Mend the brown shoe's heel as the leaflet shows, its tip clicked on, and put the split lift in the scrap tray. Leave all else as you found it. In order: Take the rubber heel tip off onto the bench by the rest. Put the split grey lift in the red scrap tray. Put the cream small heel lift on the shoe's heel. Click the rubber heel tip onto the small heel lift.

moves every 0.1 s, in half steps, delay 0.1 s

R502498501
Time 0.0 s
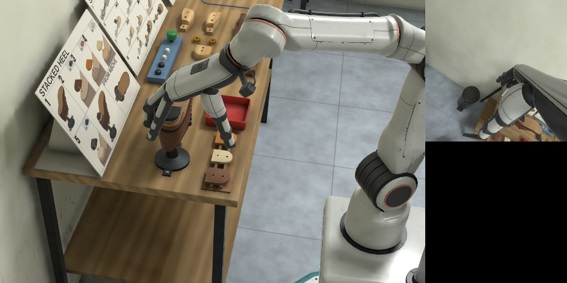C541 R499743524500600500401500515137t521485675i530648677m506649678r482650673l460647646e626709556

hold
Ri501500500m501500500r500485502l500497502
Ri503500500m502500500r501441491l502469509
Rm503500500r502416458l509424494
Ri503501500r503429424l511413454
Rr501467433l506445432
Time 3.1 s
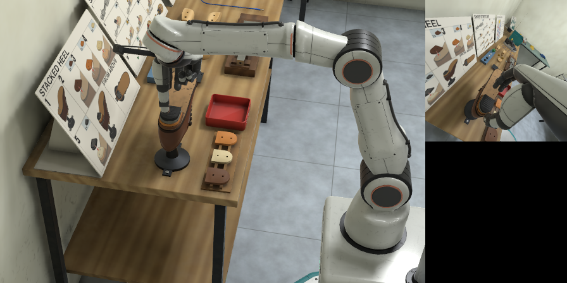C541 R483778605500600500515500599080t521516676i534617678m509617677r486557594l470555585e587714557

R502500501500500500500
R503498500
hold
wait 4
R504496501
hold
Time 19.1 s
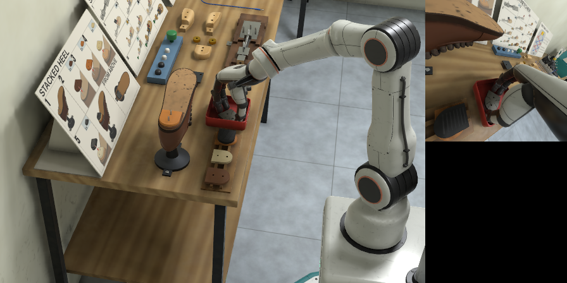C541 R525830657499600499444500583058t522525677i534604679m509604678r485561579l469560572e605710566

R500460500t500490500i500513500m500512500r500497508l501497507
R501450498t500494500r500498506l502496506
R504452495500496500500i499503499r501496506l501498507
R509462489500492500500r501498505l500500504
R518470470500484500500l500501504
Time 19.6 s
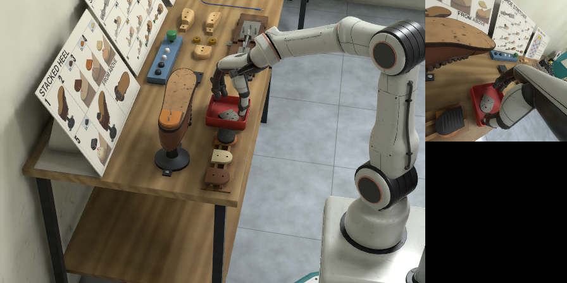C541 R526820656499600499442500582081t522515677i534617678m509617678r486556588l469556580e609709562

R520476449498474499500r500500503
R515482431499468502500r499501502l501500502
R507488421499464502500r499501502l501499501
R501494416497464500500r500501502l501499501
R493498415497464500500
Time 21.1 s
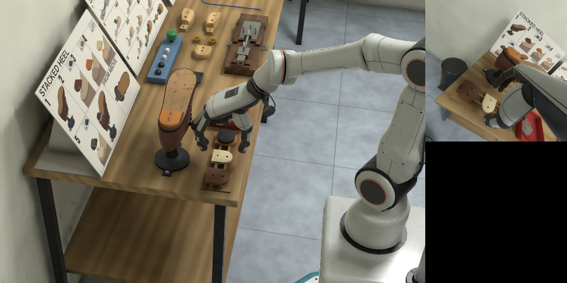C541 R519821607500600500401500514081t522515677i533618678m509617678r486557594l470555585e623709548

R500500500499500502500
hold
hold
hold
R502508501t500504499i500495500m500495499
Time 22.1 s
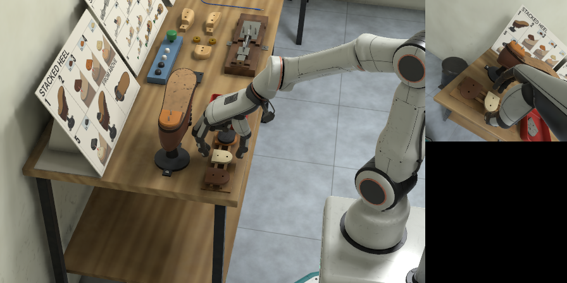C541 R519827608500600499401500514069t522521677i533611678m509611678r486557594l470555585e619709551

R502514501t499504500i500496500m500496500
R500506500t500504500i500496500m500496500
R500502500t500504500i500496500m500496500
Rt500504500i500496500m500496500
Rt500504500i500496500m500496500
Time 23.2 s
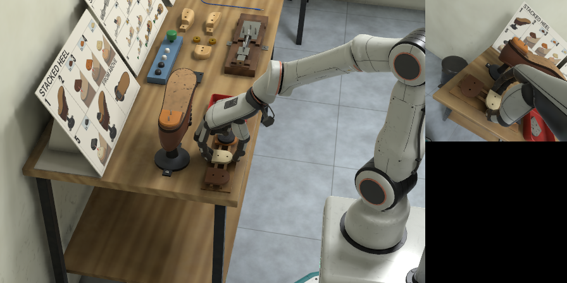C541 R519830609499600499401500514053t521529676i534603678m509603678r486557592l470555583e617709552

R504450498500516500500t501512498r500500496l501501496
R507444498498528499500r500500496
R507442498498534499500m500494499r500501496l500501497
R504446498500534500500r499501496l500501497
R501448498501534498500
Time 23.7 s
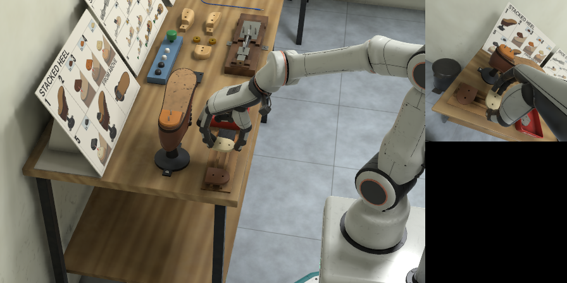C541 R520817608499600498405500532052t521529676i533601678m509602678r486557585l470557577e627710545

R498450496500534497500r499501496l500501497
R493448496500536497500
R489448498501536498500
R483446498501538498500r500502499l500501499
R474442496500542497500
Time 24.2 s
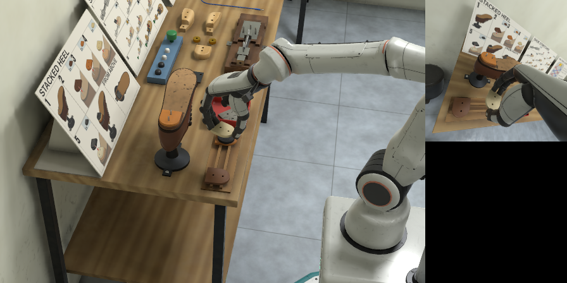C541 R519803607499600498421500561052t521529676i533601678m509602678r486558581l469558573e635711542

R464438496500548497500
R453440497501552498500r500502499
R440446496501554498500
R433458495500554497500
R427468496500554497500
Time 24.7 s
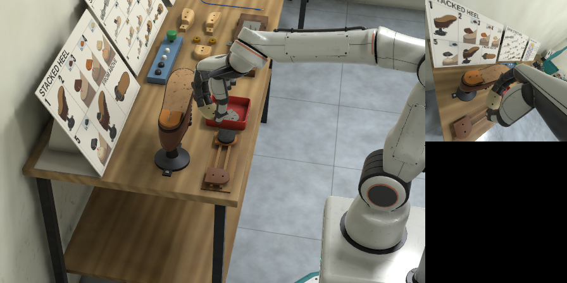C541 R509787606498600499456500590052t521529676i533601678m509602678r486561580l469559572e627709550

R423480497500552497500
R423492497498550499500
R428506498498548499500
R442516500498540499500
R463526500498526499500
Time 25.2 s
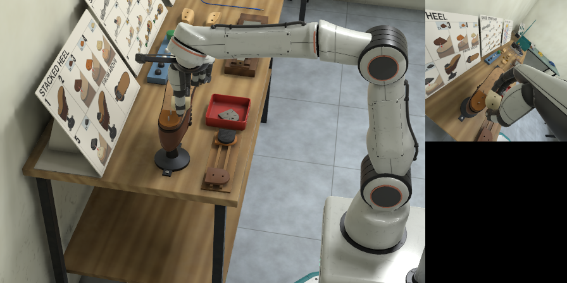C541 R489782606498600499504501600052t521529676i533601678m509602678r486561579l469559572e596711556

R483526501498512499500
R496516502
hold
hold
hold
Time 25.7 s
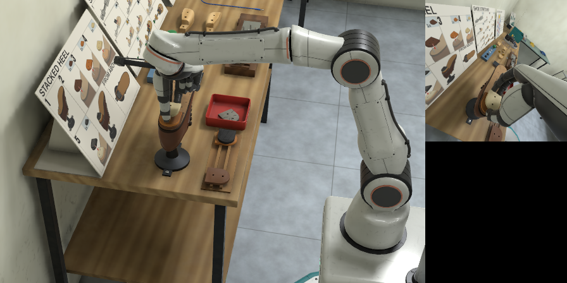C541 R484787606499600499517501599052t521529676i533601678m509602678r486561579l469559572e586714558

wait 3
R504498501
hold
hold
R503502497500502500500
R503508497500504500500
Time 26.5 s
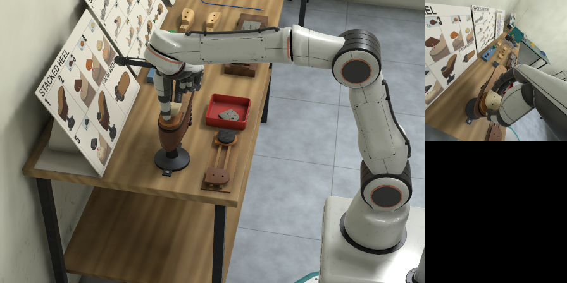C541 R484787606499600499517501599052t521529676i533601678m509602678r486561579l469559572e586714558

R503510497
R503512500
R503514500
R503518500t502513498m499493497
hold
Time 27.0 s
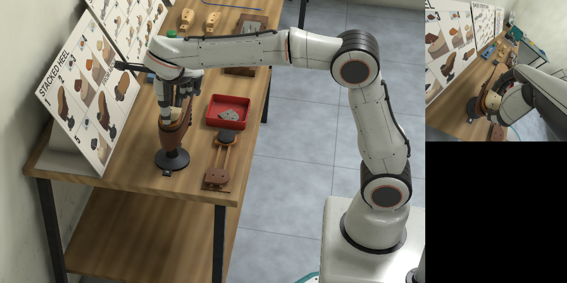C541 R484791606499600499518501598052t522529676i533601678m509602678r486561579l469559572e585714558

R502502501
hold
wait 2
R503498500t500506499i500497499m500497499
R503496500t500500499i500499500m500499500
Rt500499500i500501500m500501500
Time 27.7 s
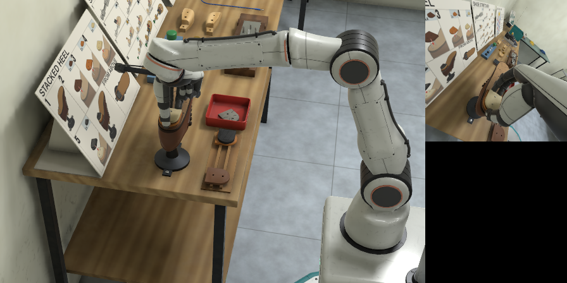C541 R484792606499600499518501598052t523529677i533602678m508601677r486561579l469559572e585714558

Rt500499500i500502500m500502500
R503496500t500499500i500503500m500503500
R503494500t500498500i500503500m500503500
R500488500t500492500i500509500m500508500r500498505l501498503
R503482500t499489500i500513500m500512500l501496505
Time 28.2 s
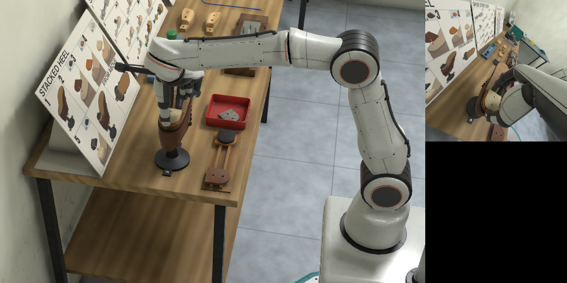C541 R484791606499600499518501598058t522526676i534605678m508604677r486561579l469559572e585714558

R507474501t499492500m500511500r500497510l501497508
R517468502i500505500r500499506l500499504
R540474508r500500505l501500502
R567488518r500500503l501500502
R585502530500498500500r500499504
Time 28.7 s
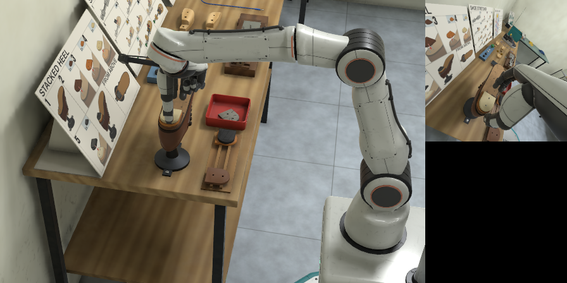C541 R488785606499600499518501598080t521516676i534617678m509617677r486558589l469556580e590713557

R589516537r500500503l500500502
R585530542r500499502l500500503
R580538542501500498500
R574548545
R567556544501498498500
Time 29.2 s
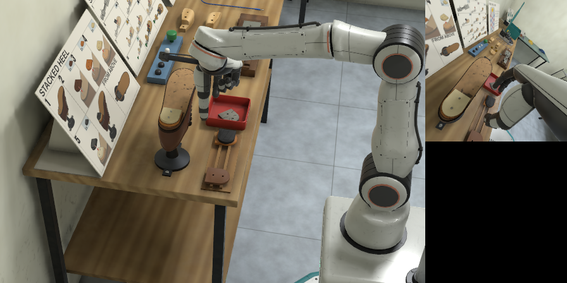C541 R510791616499600498517502599080t521516676i534617678m509617677r486557594l470555584e609709555

R556570543
R543578536
R522578527503500500500
R507570519
R498554511
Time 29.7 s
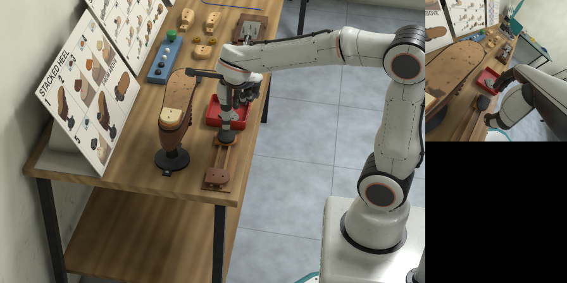C541 R523810626499600498515502599080t521516676i534617678m509617677r486557594l470555584e613709555

R493536505
R496516502
hold
hold
hold
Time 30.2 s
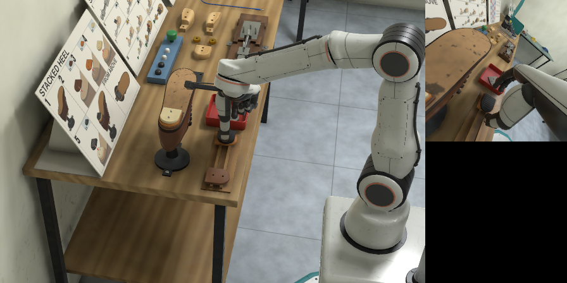C541 R523819628499600499515501599080t521516676i534617678m509617677r486557594l470555584e608709557

R500500500
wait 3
R500508500t500505500i500495500m500496500
R498518499
R498528499t500505500i500495500m500496501
R500532500498498499500t500504500i500495500m500496500
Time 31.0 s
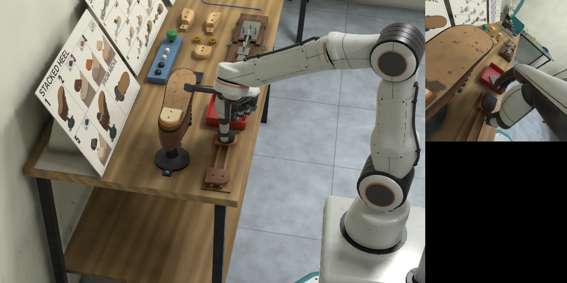C541 R522822628499600499515501599072t521520676i534613678m508614677r486557594l470555584e607709557

R500530500t500504500i500495500m500495500
R500522500500500500500i500495500m500495500
R501512498t500504500i500494500m500495500
R501506498t500504500i500494500m500495500
R501506498t500504500i500494500m501495500
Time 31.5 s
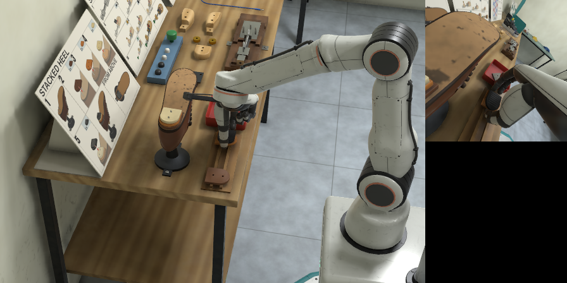C541 R522827628500600499515501599060t522525676i534605678m508607678r486557594l470555584e604710559

Rt500504500i500494500m501496500
Rt500504500i500499500m500496500
Rt500499500m500496500
Rt500501500i500498499m500501500
Rt501513498i499491499m500495499r500500498l501500499
Rt502528494i499485497m499490497r500500496l501500496
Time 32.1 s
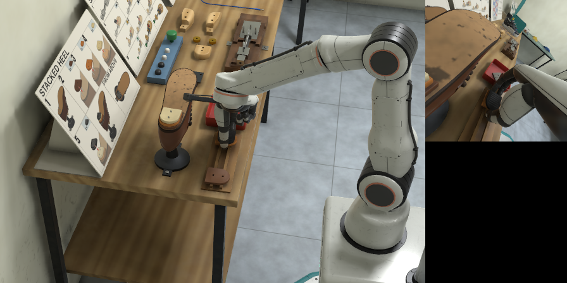C541 R522828628500600499515501599053t521527677i534601678m509601678r486557594l470555584e603710559

R500496500t503538490i498481495m499484494r500500496
R500480500r500500496l501501496
R503460500i498480495m500483495r500500496l501501496
R507434495r499500496
R508416488r499501496l500501497
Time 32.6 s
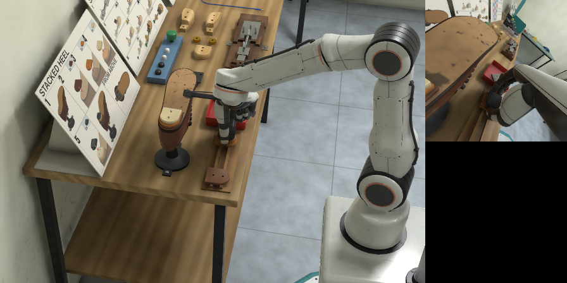C541 R522824628500600499515501599047t521531676i534598678m509599677r487557588l470556579e605710558

R494404476t504536490i497481495r500501496l500501497
R475404468
R456410462498502499500r500501497l500501497
R443420459
R430432456r499502498l500501498
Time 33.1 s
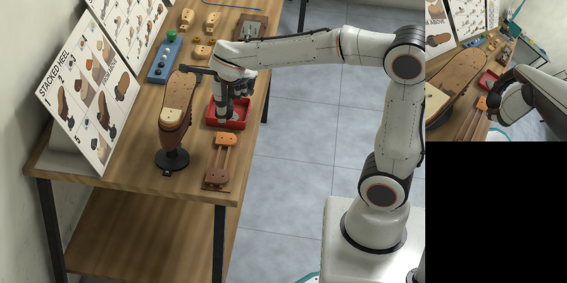C541 R518800621499600499516501599047t521531676i534598678m510599678r486558583l470558574e612709555

R423440455
R414450456
R410462457r500502498l500501499
R411478466499500502500
R417494474
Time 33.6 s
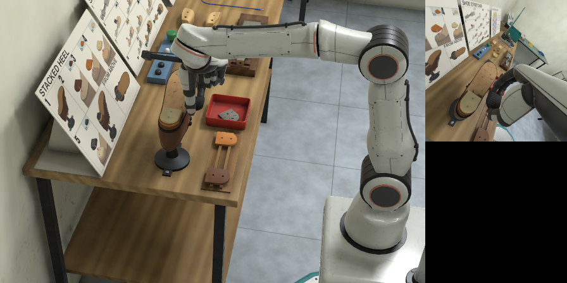C541 R497785610500600499516501599047t521531676i534598678m510599678r486560580l469559572e598711557

R445512487
R473524495499500502500
R494516500
hold
R502496501
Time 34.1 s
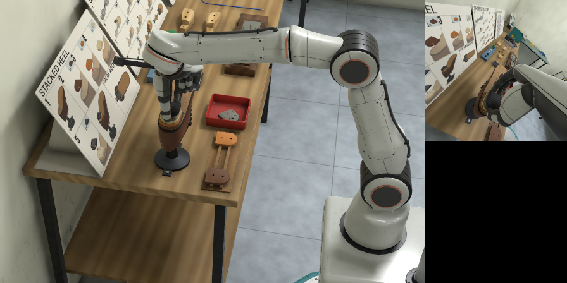C541 R484787606500600499517501599047t521530676i534598678m510599678r486561579l469560572e585714558

hold
hold
hold
R503500500500502500500
R503500500500504500500
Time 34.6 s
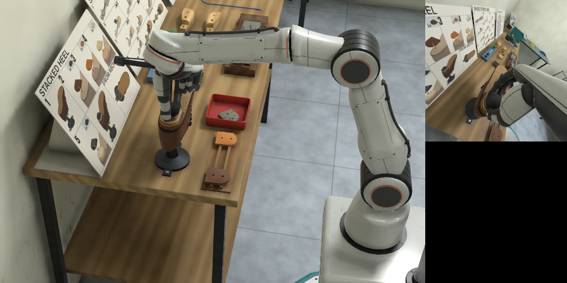C541 R484787606500600499517501599048t521530676i534599678m510600678r486561579l469560572e586714558

R500500500500506500500t505537490m498483494
R502500501
R502504501500504500500
R503508500
R501510498500502500500
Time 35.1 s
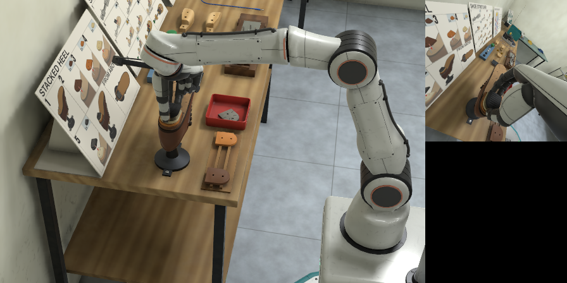C541 R483788606500600499521501598049t522530677i534599678m508600678r486561579l469560572e584715558

R503512500
R502516501
R502518501
R503524500
R503530500
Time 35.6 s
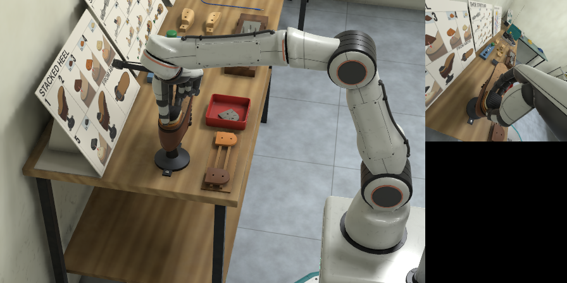C541 R483790606499600499521501598049t522529677i533599678m508599677r486561579l469560572e584715558

R502530501t503537490m500484495
R503526500
R501516498
R501504498
R501498498
R501494498
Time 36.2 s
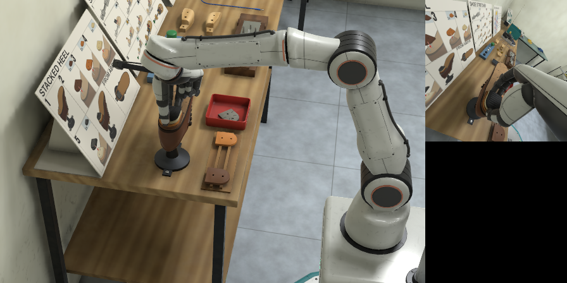C541 R483790606499600499521501598049t522529677i533598678m509599677r486561579l469560572e584715558

R503490500
R503490500
hold
R503490500
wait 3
R502492501t501519496i499490498m500492497
R502494501t500499500i500499500m500499500
R503496500i500501500m500501500
Rt500499500i500502500m500502500
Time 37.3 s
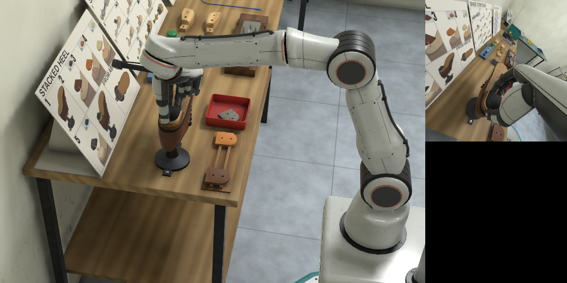C541 R483790606500600499521501598050t522528677i534599678m509600678r486561579l469560572e584715558

Rt500499500i500502500m500502500
R501498498t500498500i500502500m500502500
R502492501t500493500i500509500m500508500r500500504l501498505
R503482500t500490500i500514500m500513500r500498505l500498504
R503470500t500487500i500517500m500517500r500497510l501497508
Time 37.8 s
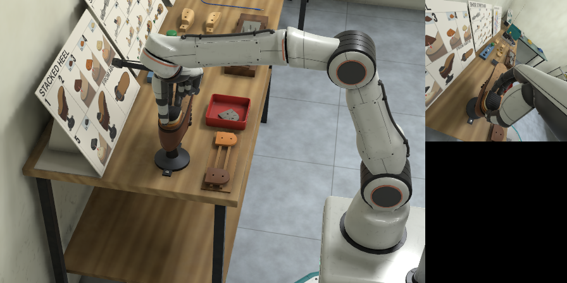C541 R483789606499600499521501598059t522524677i534604679m509604678r486561580l469559573e584715558

R506458500t500485500i500517500m500517500l500499504
R518440497i500512500m500513500r500500505
R532426496r500500503l500500502
R549426492r500500503
R556442490l501500502
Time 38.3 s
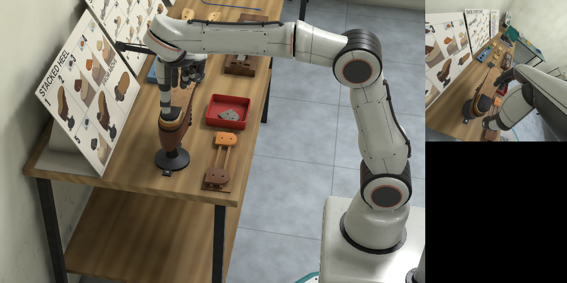C541 R487775605499600499521501598100t522506677i534627679m509627678r486558590l469557580e588713557

R549458492r500499502l501500502
R535472496l501500502
R518486497
Rl500499502
hold
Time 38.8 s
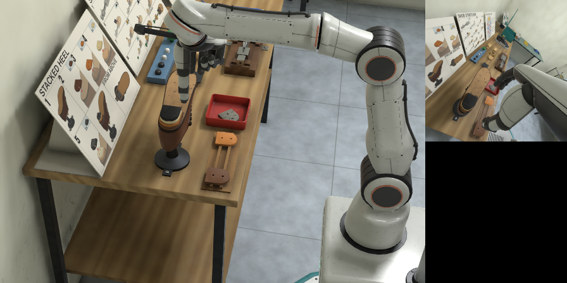C541 R497765604499600499521501598101t522505677i534627679m509628678r486557593l470556583e598711556

hold
hold
hold
hold
hold
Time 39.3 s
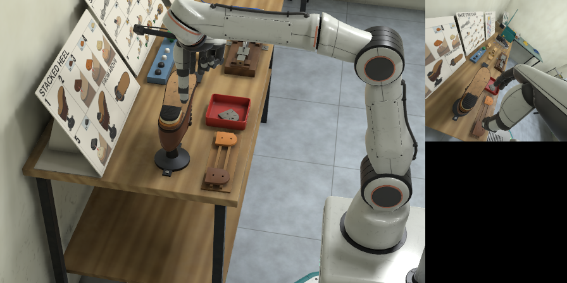C541 R497765603500600499521501598101t522505677i534627679m509628678r486557593l469555584e597711556

hold
hold
hold
hold
hold
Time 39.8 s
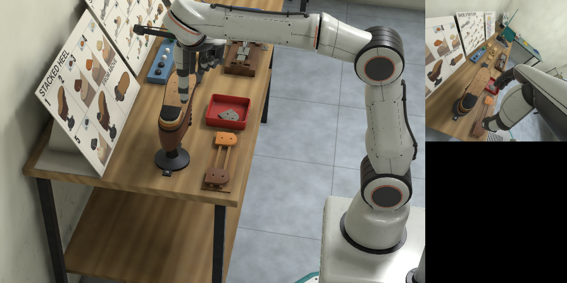C541 R497765603500600499521501598101t522505677i534627679m509628678r486557593l469555584e597711556

done
